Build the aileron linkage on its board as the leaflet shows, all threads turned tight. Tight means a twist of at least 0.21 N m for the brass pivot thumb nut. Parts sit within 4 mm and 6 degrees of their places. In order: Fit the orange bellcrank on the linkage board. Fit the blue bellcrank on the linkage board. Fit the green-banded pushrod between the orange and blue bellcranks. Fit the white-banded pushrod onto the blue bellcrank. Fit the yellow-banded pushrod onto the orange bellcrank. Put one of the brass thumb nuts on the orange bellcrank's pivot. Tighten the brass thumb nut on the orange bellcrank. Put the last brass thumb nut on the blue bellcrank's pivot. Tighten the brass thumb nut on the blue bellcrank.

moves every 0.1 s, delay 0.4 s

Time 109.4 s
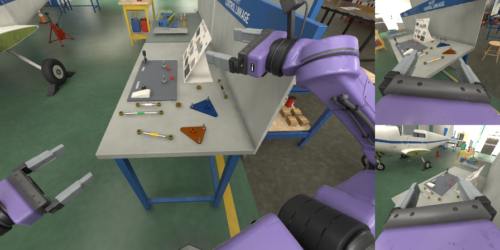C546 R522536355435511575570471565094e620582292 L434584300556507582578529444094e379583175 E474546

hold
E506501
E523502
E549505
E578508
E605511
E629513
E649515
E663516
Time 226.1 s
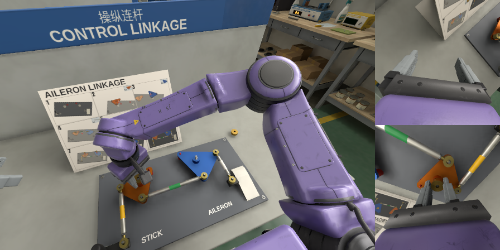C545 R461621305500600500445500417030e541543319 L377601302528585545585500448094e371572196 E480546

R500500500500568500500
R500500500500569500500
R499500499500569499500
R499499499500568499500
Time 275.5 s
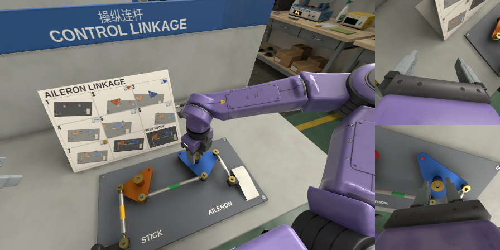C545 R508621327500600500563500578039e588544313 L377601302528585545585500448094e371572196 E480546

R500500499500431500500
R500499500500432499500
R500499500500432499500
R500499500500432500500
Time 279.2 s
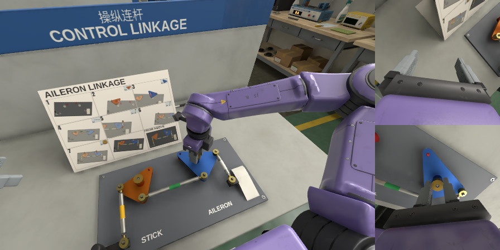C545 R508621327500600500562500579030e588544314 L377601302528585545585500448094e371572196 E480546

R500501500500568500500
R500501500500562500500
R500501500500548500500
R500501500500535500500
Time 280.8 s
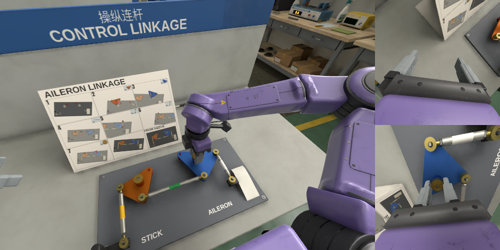C545 R508621327500600500540500408030e589546314 L377601302528585545585500448094e371572196 E480546

R500500500500516500500
R500500500500523500500
R500500500500524500500
R500500500500517500500
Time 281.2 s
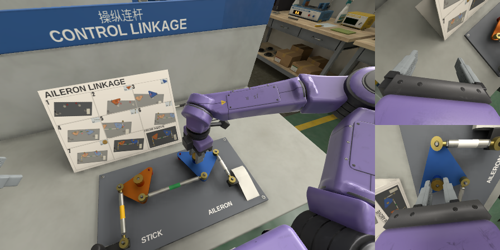C545 R508621327500600500551500414030e589546314 L377601302528585545585500448094e371572196 E480546

R500500500500509500500
hold
hold
hold
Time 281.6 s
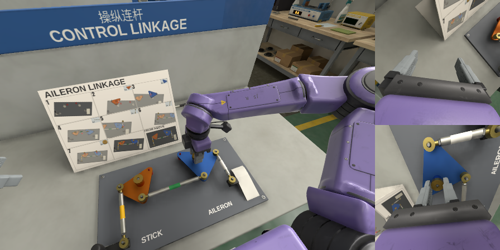C545 R508621327500600500532500405029e589546314 L377601302528585545585500448094e371572196 E480546

hold
hold
R501501500
hold
hold
R501501500500501500517
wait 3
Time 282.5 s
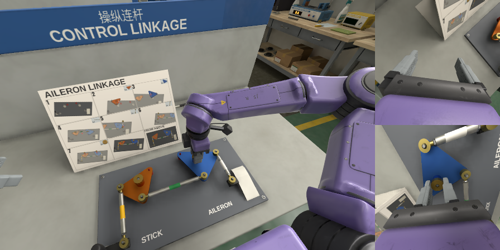C545 R508621327500600500525500403029e589546314 L377601302528585545585500448094e371572196 E480546

R499493500
R499481500
R497474501501496498514
R493476501502490495500
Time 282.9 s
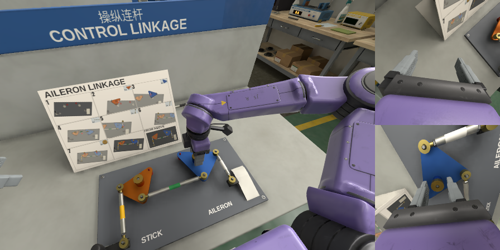C545 R508621327500600500524500403046e589546314 L377601302528585545585500448094e371572196 E480546

R489483503502484493500
R488489505503481492500
R490493508504481492500
R495495510505481492500
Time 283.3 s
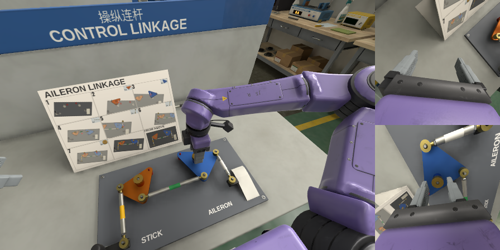C545 R508616327500600500525500403051e589544313 L377601302528585545585500448094e371572196 E480546

R499495513505481492500
R502495515505480493500
R502495517505480493500
R502496517506480493500
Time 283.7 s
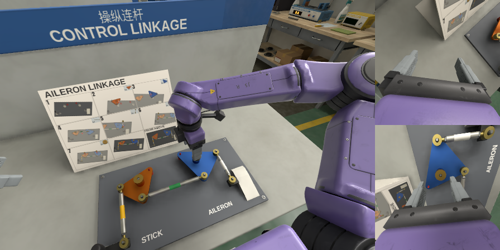C545 R504611328509599505544500410060e581539314 L377601302528585545585500448094e371572196 E480546

R500495517507481493500
R498494517507481494500
R495493517507481494500
R494493516507481495500
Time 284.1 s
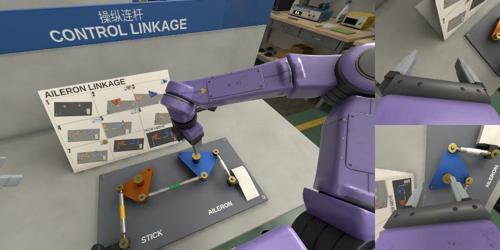C545 R504610333516598514564500423060e576535313 L377601302528585545585500448094e371572196 E480546

R493493516508481495500
R492494516508481496500
R492494515508482496500
R494495512507485497500
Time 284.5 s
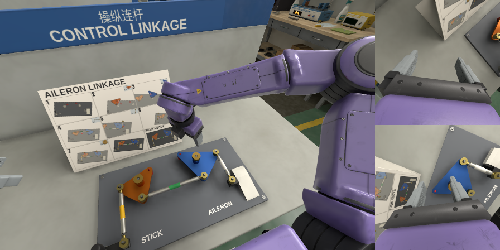C545 R504608339519595525580500440060e573532312 L377601302528585545585500448094e371572196 E480546

R496496508505490498500
hold
hold
hold
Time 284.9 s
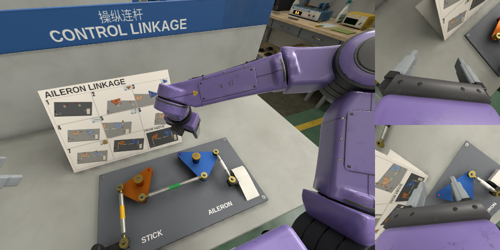C545 R501606345516591538592500460060e571530311 L377601302528585545585500448094e371572196 E480546

hold
hold
hold
hold
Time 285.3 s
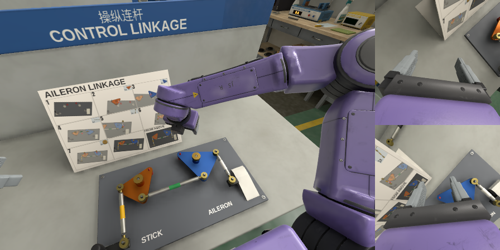C545 R500605347515589543595500468060e571529310 L377601302528585545585500448094e371572196 E480546

hold
hold
hold
hold
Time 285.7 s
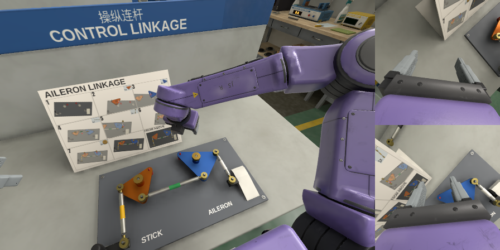C545 R500605347514589543595500468060e571529310 L377601302528585545585500448094e371572196 E480546

hold
hold
hold
hold
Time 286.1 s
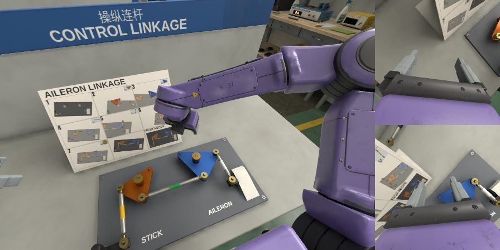C545 R500605347514589543595500468060e571529310 L377601302528585545585500448094e371572196 E480546

done
